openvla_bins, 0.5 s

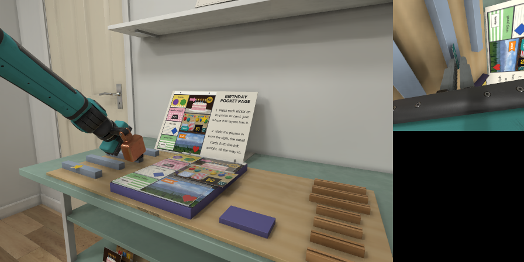R -233 75 862, 39 54 75, 35 -84 42, 7. Camera 288, 0 -98 -19

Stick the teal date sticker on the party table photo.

127 129 127 128 128 128 0
